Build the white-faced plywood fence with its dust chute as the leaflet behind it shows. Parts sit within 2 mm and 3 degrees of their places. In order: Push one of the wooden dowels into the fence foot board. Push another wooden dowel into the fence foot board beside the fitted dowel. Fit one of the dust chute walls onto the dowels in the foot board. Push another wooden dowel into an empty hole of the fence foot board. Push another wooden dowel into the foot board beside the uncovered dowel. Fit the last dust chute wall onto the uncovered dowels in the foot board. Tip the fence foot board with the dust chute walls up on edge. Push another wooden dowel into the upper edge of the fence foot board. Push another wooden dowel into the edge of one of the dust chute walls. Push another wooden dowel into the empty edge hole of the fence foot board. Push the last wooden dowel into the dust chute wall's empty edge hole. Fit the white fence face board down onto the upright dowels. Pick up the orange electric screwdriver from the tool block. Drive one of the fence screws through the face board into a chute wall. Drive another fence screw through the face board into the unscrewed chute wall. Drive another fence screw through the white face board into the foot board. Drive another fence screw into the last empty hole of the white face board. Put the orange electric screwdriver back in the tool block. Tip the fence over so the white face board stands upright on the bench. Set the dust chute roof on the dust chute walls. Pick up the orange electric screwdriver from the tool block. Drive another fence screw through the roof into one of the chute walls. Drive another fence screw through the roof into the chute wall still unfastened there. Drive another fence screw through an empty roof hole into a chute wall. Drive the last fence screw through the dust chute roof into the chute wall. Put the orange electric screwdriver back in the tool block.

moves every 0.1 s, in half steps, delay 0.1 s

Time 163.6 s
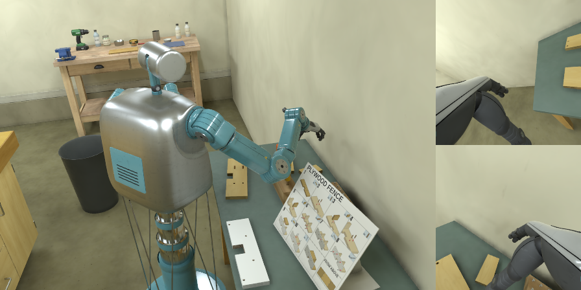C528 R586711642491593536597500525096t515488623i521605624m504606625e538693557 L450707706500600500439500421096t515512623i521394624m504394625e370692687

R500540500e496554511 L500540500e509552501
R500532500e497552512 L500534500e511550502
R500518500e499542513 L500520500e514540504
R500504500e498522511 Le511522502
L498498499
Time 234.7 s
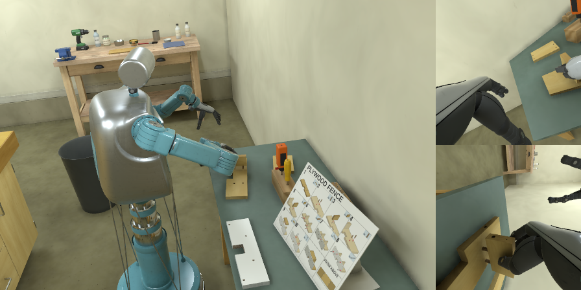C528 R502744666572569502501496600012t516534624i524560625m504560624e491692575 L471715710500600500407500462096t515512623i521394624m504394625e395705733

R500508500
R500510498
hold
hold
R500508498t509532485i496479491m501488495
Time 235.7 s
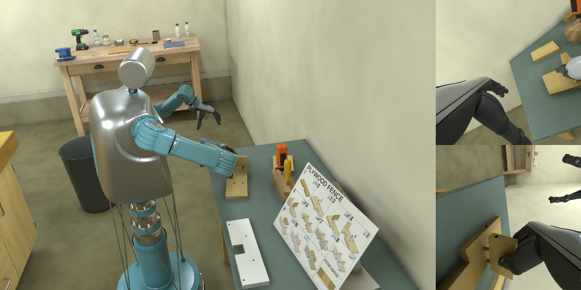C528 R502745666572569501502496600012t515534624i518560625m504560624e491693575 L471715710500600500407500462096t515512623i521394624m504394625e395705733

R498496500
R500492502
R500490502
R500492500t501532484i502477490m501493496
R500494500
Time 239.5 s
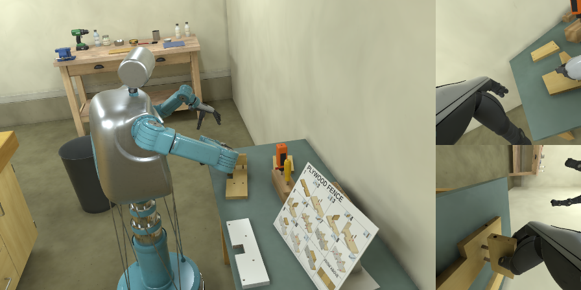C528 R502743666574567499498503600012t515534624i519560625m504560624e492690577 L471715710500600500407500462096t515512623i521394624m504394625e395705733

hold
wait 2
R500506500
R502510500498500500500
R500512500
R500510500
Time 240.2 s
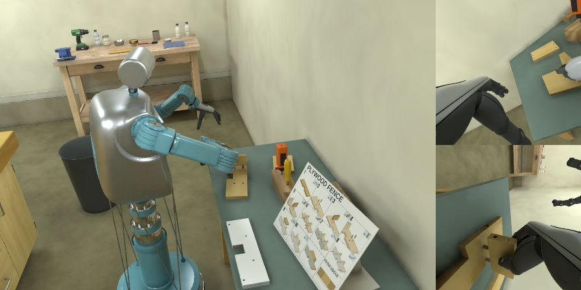C528 R502744666574568499498504600012t515534624i519560625m504560624e491690577 L471715710500600500407500462096t515512623i521394624m504394625e395705733

R500508500t503533485
hold
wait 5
R502504500t501517494i501489496m500495498
Rt501500500i500499500m500499500
Rt500499500i500501500m500501500
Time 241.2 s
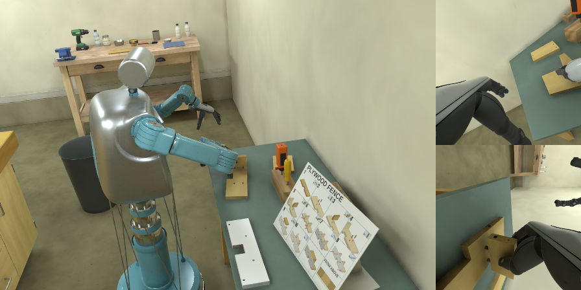C528 R502745667574568499498504600013t515533624i520561625m504560624e491691577 L471715710500600500407500462096t515512623i521394624m504394625e395705733

Rt500499500i499502500m500502500
Rt500499500i500502500m500503500
Rt500498500i500503500m500503500
Rt500491500i500508500m500508500
Rt500490500i501509500m500509500
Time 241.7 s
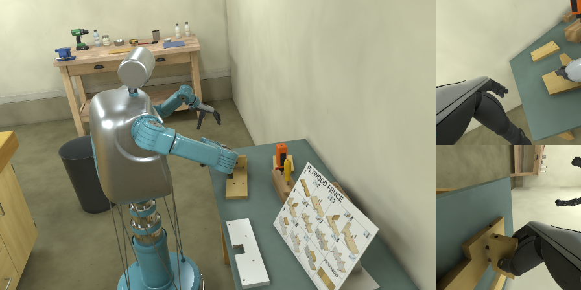C528 R502746666574568499498504600020t515529624i519564625m504564625e491691577 L471715710500600500407500462096t515512623i521394624m504394625e395705733

Rt500493500i501506500
hold
Ri501501500
hold
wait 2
R492484500
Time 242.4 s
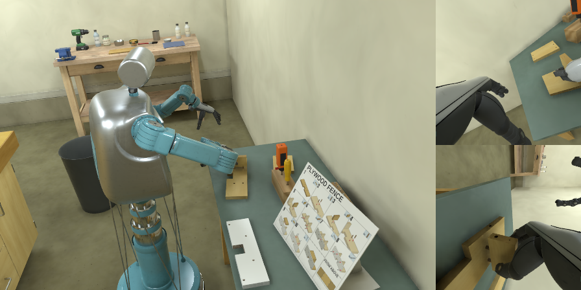C528 R502746666574568499498504600037t514521624i521572625m504572625e491691577 L471715710500600500407500462096t515512623i521394624m504394625e395705733

R484468500e508486506
R478456500e510480506
R480454500500500502500t501498500i500502500m500502500e510480504
R494456496502502514500e514474492
R512466490502504528500
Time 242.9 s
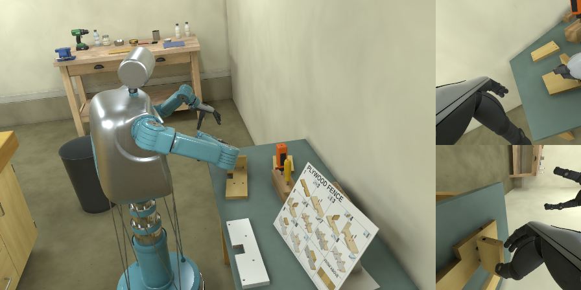C528 R498736666572569499498504600038t515520624i521573625m504573625e493688578 L471715710500600500407500462096t515512623i521394624m504394625e395705733

R526476486502504540500
R532482484502504546500
R534488484502504548500
R534494484504504548500
R536500484504504548500
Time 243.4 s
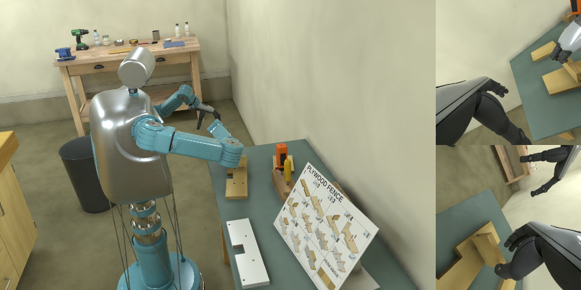C528 R504732663542591498500502600040t515519624i521574625m504574625e497680569 L471715710500600500407500462096t515512623i521394624m504394625e395705733

R536504484502506548500
R534506484502506548500
R530508486504506544500
R520506492504506528500
R506504496
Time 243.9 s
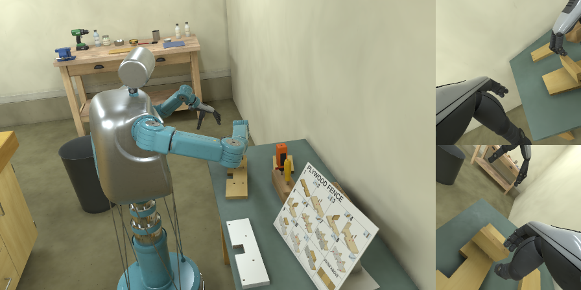C528 R511733659502600500505500600040t515519624i521574625m504574625e498676565 L471715710500600500407500462096t515512623i521394624m504394625e395705733

hold
hold
hold
L508508482500516500500t500495501i500505501m500506500
L516514464500532500500t500489501i500511501m500511500
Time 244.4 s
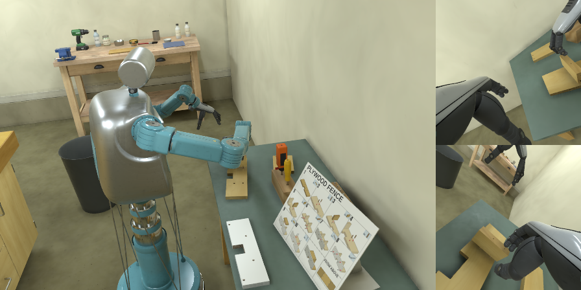C528 R511734659500600500506500600040t515519624i521574625m504574625e498677564 L471715710500600500407500463096t515512623i521395624m504394625e395705733

L518516458498540500500t500489501i500512501m500512500
L516514462498544500500t500488500i500512500m500512500
L514514464498546500500t500488500i500511500m500512500
L514512466498546500500t500488500i500511500m500512500
L516514466498546500500t500487500i500511500m500512500
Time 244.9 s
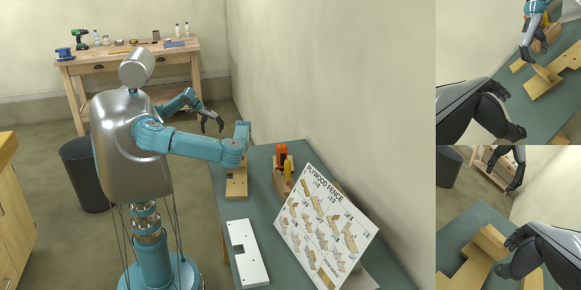C528 R511734659500600500506500600040t515519624i521574625m504574625e498677564 L475719700499600499400499501066t515494624i521414626m504413625e396706733

L518516464498548498500t500489500i500510500m500511500
L522518462498548498500t500487499i500508499m500504499
L524520460498546498500t500501500i500502500m500501500
L526522458498546498500t500499500i500501500m500502500
L528524456498546500500t501484497i500513498m500508499
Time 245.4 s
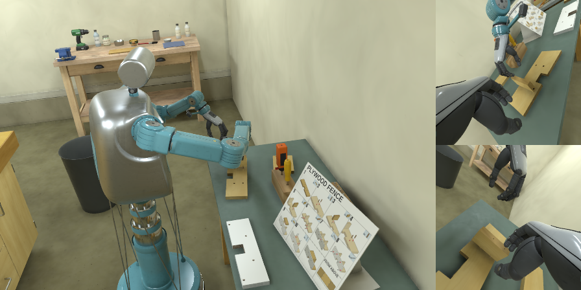C528 R511734659500600500506500600040t515519624i521574625m504574625e498677564 L481724690499600498410500543042t515481624i521425625m504423625e400705732

L532522456500546498500t500499500i500501500m500502500
L534522454502546498500
L538524454502546498500
L540524456502546498500
L540522462502544498500
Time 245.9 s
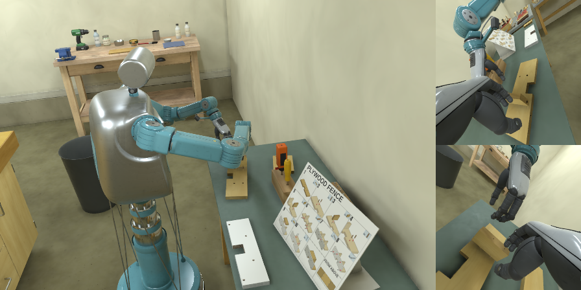C528 R511734659500600500506500600040t515519624i521574625m504574625e498677564 L490730678500600499436501577039t515480624i521426625m504426625e413704726

L536518468502540500500
L522512480502524500500
L508504492
hold
hold
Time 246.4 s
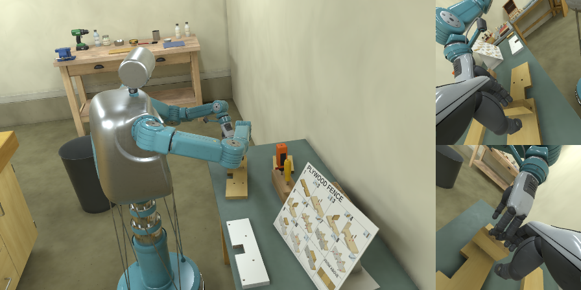C528 R511734659500600500506500600040t515519624i521574625m504574625e498677564 L496734672500600500455500589040t515480624i521426625m504426625e424702719

hold
hold
R500512500 L500512500
R500524500 L500524500
R500526500 L500526500
R500522500 L500522500
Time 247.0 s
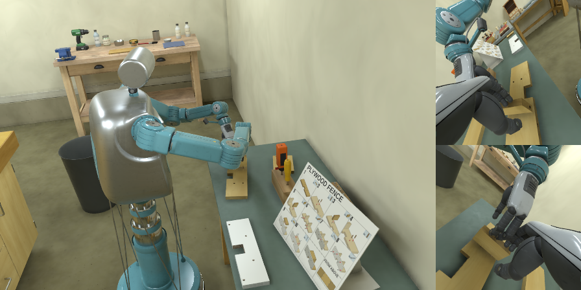C528 R511736659500600500506500600040t515519624i521574625m504574625e497678565 L496736672500600500455500589040t515480624i521426625m504426625e423703719

R500524500 L500524502500500500500
R500528498m500501501 L500530502
R500532496 L498534504i500498501
R500536494i501503501 L496538506i500497501
R500540492 L496542508m500498501
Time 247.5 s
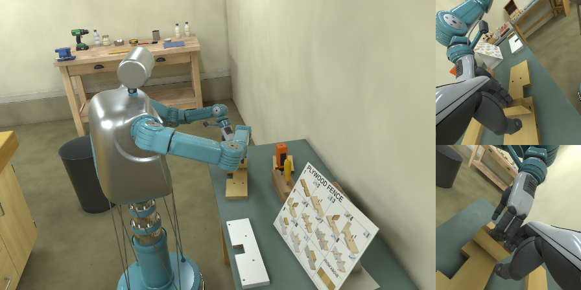C528 R511739659501600503506497600039t515519624i521572624m504573624e497680565 L496739672502600498455502589038t515481624i521428625m504427625e422704718

R500544492i501504502m500503502 L496546508i500496501
R500542492 L496544508
R500540492i501505502 Li500495502
Rm499504502 Li500494502m500497502
Ri501506502m499505502
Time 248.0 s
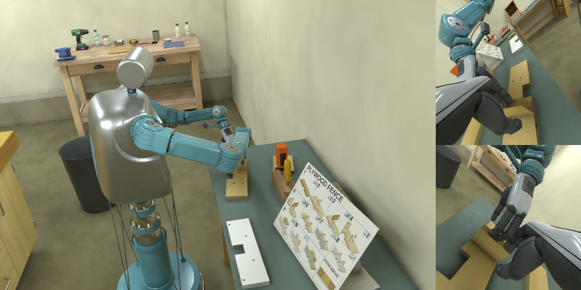C528 R511740659501600505506495600038t515519624i521572625m504572625e496681564 L496740672503600497455504589038t515481624i521428624m504427624e421705718

Li500493502
Ri501507502 Lm500497502
Rm499505502 Li500493502m500496502
Ri500508502 Li500492502
Rm500506502
R500542492i501509501 L498542508i501492502
R500548492i501509501e498504510 L496548508i501491502m499496502
R506504502500500500500i501509501 L506504502500500500500
R506502504
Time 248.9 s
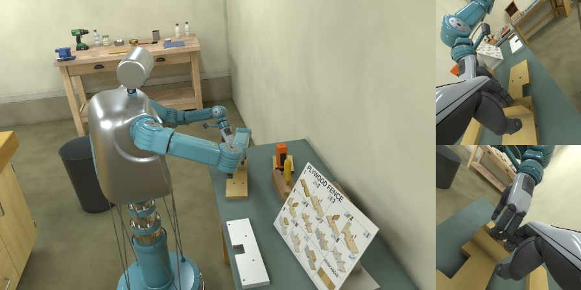C528 R511740659501600505506495600040t515519624i521573626m504575625e496681564 L496740672503600496455505589040t515481624i521427626m504425626e421705718

Ri500506500 Li500496501m500498501
Ri499496499m500501500 L500504500504500502500i499505499m500499500
Ri499494499m500501500 Li499507499m501500500
Ri500494499m500499499 L500504502i500506498
R498508498 L496508504m500501500
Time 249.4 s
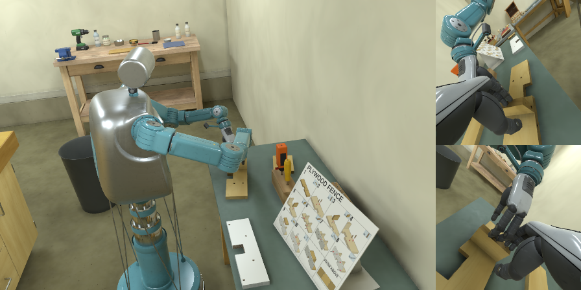C528 R512740659501600506506494600043t515519624i521576626m504577626e496681564 L497740672503600496455505589042t515481624i521424626m504424626e421705718

R496516494m500499500 L492518506
R494524492m500498500 L492526506m500502499
R496532490m500497500 L492532508m500503500
R496538490 L492538508m501504500
R496544490m500496500 L492546510i500500501
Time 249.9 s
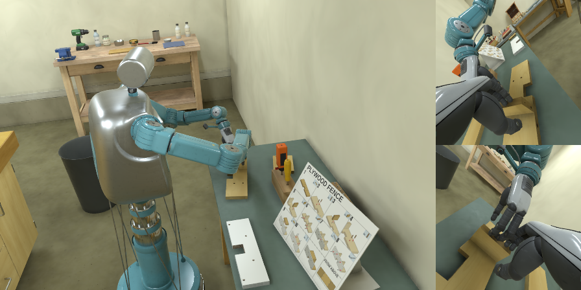C528 R512741659502600508507492599042t515519624i521575625m504577625e496682563 L497741672505600494455508589042t515481624i521426625m503423625e420705718

R496548488i500499501 L492548510m501505500
Rm501496501 L492548510m501505500
R498540490 L494542508i500499502m501506500
R498532492m501495501 L494532508
R496528492 L494528506
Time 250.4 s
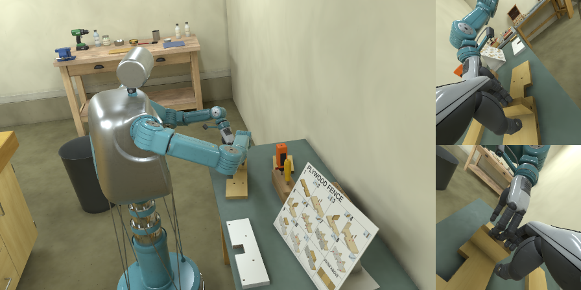C528 R512741659502599510507490599042t515519624i521574625m504576625e495682562 L497741672506600492455510589040t515481624i521426625m504426625e419706718

Rm501494500
Lm500501501
Lm500498500
Ri501500501 Lm499497500
Rm501495500 Lm499496500
Li501500501
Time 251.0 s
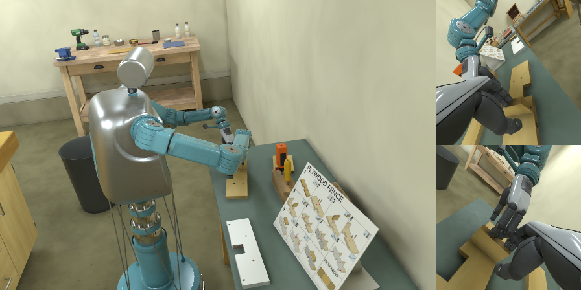C528 R512741659502600509507491599041t515519624i521574626m504575625e496682562 L496740673505600493455508589039t515481624i521426626m504428625e419705719

Rm500497500 Lm500499500
Ri501499500
R498526494m499499500 L496526504
R498508496 L496510502i501500500
R498486498m499500500 L498488500
R498460498m500501500 L498462498
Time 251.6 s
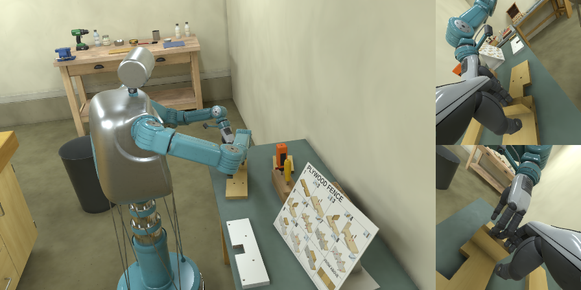C528 R511740659501600507507493600040t515519624i521575626m504572625e496682562 L496740673503600495455506589041t515481624i521425626m504426625e420705719

R498444500m500502500 L500446498
R498464500 L498464500
Rm500502500
Li499500499
hold
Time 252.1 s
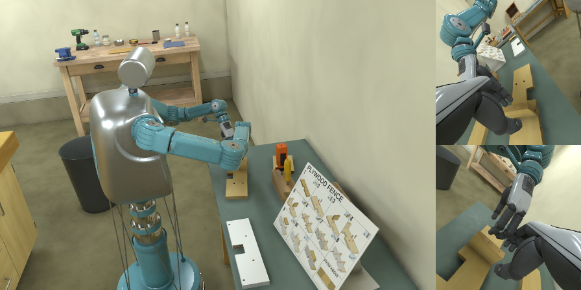C528 R511732659501600505506495600040t515519624i522574626m504574625e497678562 L496732673503600496455504589040t515481624i522426626m504426625e422702720

hold
Ri499500499
hold
L500504500
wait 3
R500502500 Lt500501500i500498501
Lt500508501i501490502m500494501
Lt500520501i502482502m501483502
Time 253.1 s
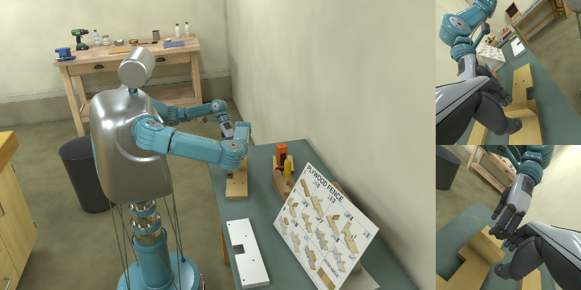C528 R511732659501600505506495600040t515519624i521574625m504574625e497678562 L496733673503600497455504589041t515481624i521425625m504426625e422702720

Lt500527499i503475499m502474501
Lt500524498m502475499
Li501487497
hold
hold
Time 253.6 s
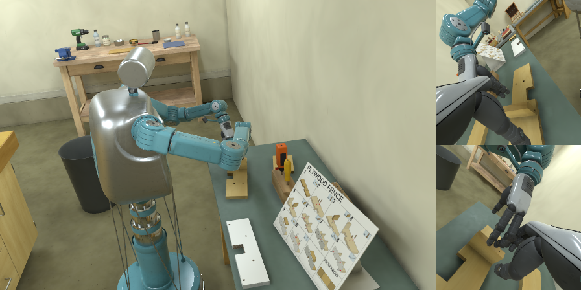C528 R511733659501600505506495600040t515519624i521574625m504574625e497678562 L496733673503600497455504589096t515511623i524397625m506396626e422702720

R500498500 L498498502t500497501i500501501
R500482500 L482490516t500492501i500510501m500506500
R500462500 L464480532t500486501i500515501m500511500
R498454500 L446468548t500486501i500511500m500512500
R500456500 L436462556t500488500i500510500m500512500
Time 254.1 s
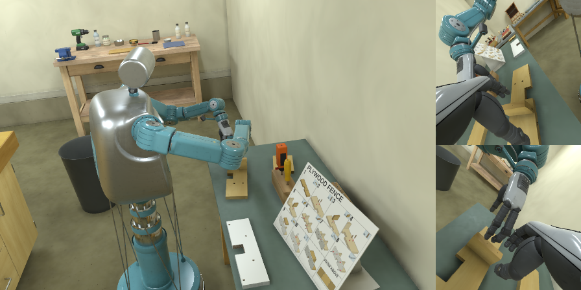C528 R511729659501600505506495600040t515519624i521574625m504574625e498676562 L492730676503600497455504589087t515504624i524405626m506400625e418702723

R500474500 L440466552t500488500i500512500m501512500
R500490500 L454474540t500488500i500512500m501512500
L476486522t500488500i500511500m500512500
L492494508t500490500i500512500m500512500
Lt500491500i500512500m500512500
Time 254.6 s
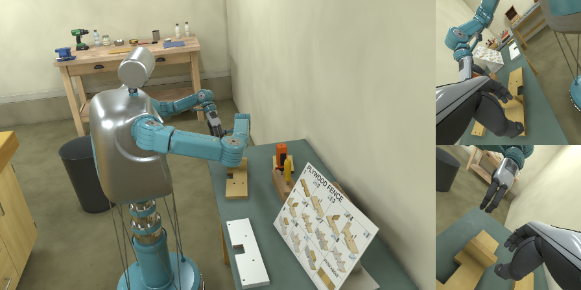C528 R511723659501600505506495600040t515519624i521574625m504574625e499673561 L479723687503600496455505589050t515485625i524421626m507419626e407700733

Lt500491500i500512500m500512500
Lt500490500i500506500m500508500
Lt500496500i500504500m500506500
Lt500496500m500504500 B501496494
Lt501495499i500504499m500504499 B504487481
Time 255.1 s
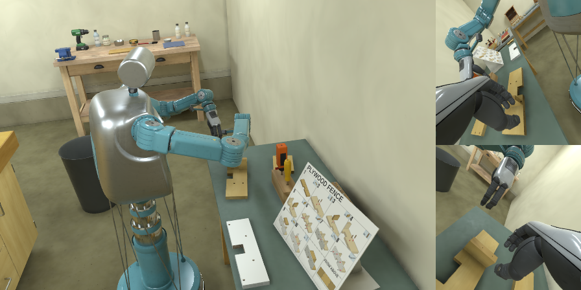C528 R511723659501600505506495600040t515519624i521574625m504574625e498673561 L479723687503600496455504589022t515472625i524436626m507434626e407700733

Lt500499500i500501500m500501500 B508475465
Lt500499500 B510465451
B512458441
L500500498i500499500 B513454435
B513453434
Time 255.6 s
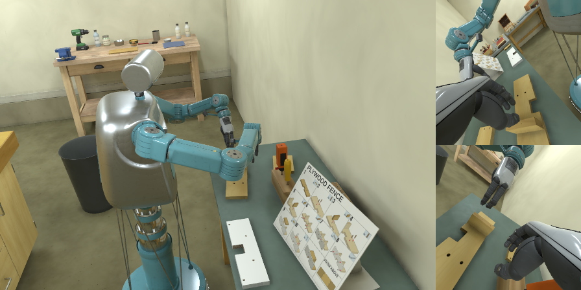C528 R525723628502600505521495598041t515519624i521574625m504575625e498673534 L498723661502600496469504595018t515470625i524437626m507437626e433700717

B512455437
B511461444
B509469456
B506479470
B502491486
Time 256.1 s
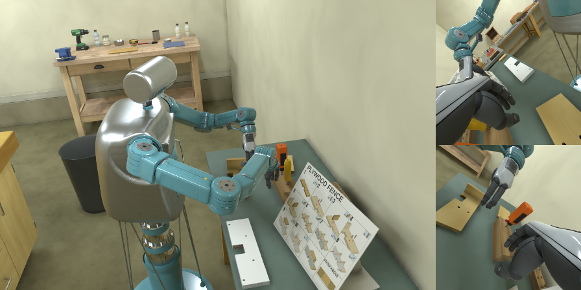C528 R538723577503600505542495590041t515519624i521574625m504574625e490673491 L519723615501600496491504600018t515470625i524437626m507437626e468700685

B503496491
B509490482
B517480465
R506504489501500502500 B524470450
B528464440
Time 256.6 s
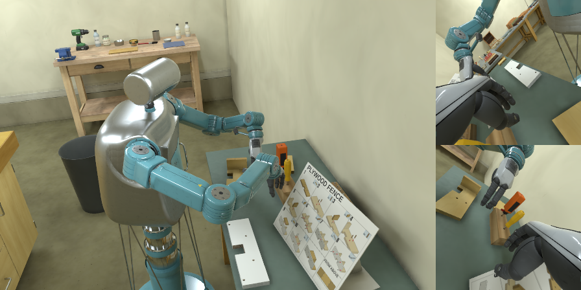C528 R541722561503600504550495587041t515519624i521574625m504575625e487673478 L525723600501600495499505600018t515470625i524437626m507437626e480700673

B530461435
B530461434
B528463438
R498500501 B524469446
B519476459
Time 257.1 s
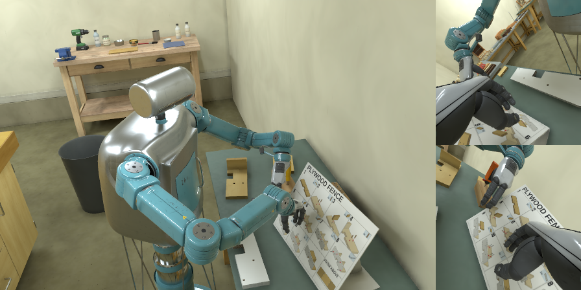C528 R546723506503600504569495572041t515519624i521574625m504575625e474673441 L541723549499600496523504597018t515470625i524437626m507437626e515700631

B512485474
B504494489
hold
hold
hold
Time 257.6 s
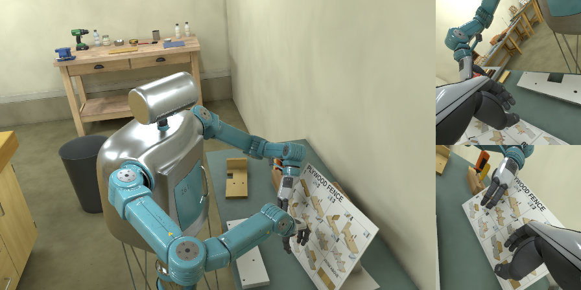C528 R544723488504600503575495566041t515519624i521574625m504575625e467673428 L543723530499600496532504595018t515470625i524437626m507437626e524700614

hold
hold
hold
E502499
E518492
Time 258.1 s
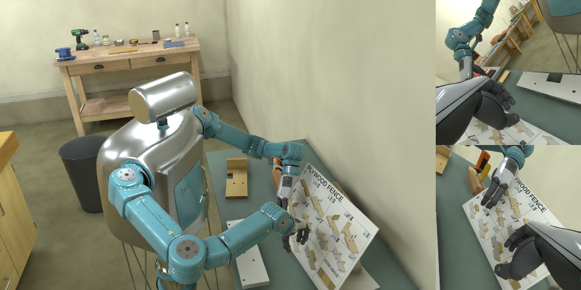C528 R544723488504600503575495566041t515519624i521574625m504575625e467673429 L543723531499600496532504595018t515470625i524437626m507437626e524700614

E547479
E580464
E606453
E615449
E606453
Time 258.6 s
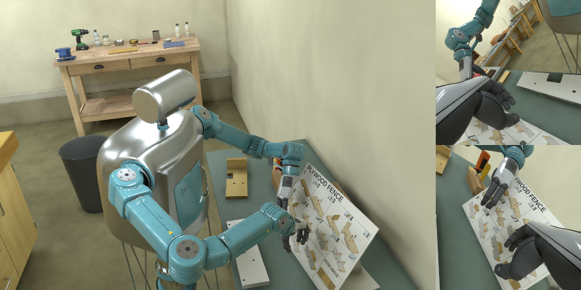C528 R545723488504600503575495566041t515519624i521574625m504575625e467673428 L543723531499600496532504595018t515470625i524437626m507437626e524700614

E579465
hold
hold
hold
hold
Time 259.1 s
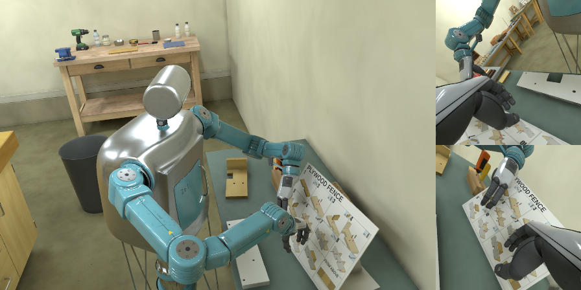C528 R545723488504600503575495566041t515519624i521574625m504575625e467673428 L543723531499600496532504595018t515470625i524437626m507437626e524700614

hold
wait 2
L519476506502498500500
L539450515504494500500
L556430521504490498500
L564422523506488497500
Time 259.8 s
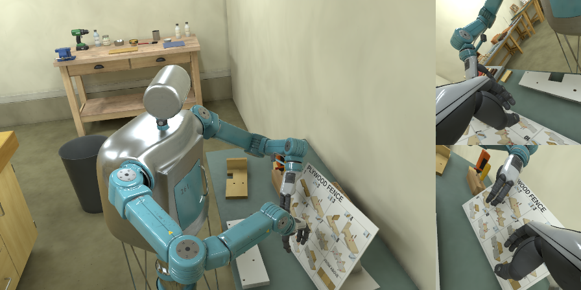C528 R545723488504600503575495566041t515519624i521574625m504575625e467673428 L547718532500600497530503595018t515470625i524437626m507437626e527697614

L568418526506488497500
L572420526506486497500
L579426529506484499500
L585436531506482499500
L593454534506478499500
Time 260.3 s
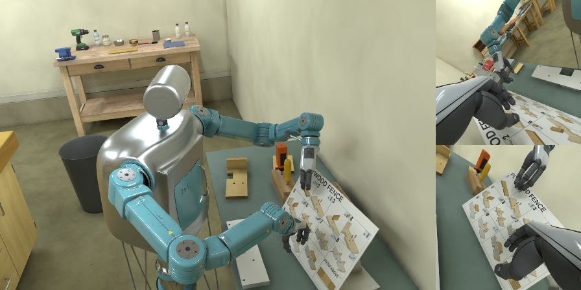C528 R545723488504600503575495566041t515519624i521574625m504575625e467673428 L565697539501600502518498598018t515470625i524437626m507437626e535683610

L599474534504470500500
L599502534502468502500
L597530532500468502500
L587560527500470502500
L574582524498470502500
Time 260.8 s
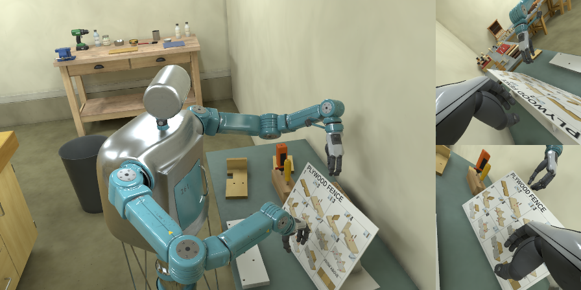C528 R545723488504600503575495566041t515519624i521574625m504575625e467673428 L591693548498600504493495600018t515470625i524437626m507437626e539672606

L562596521496472502500
L552602522496474502500
L542606522496476502500
L534608525498476500500
L528610526498474496500
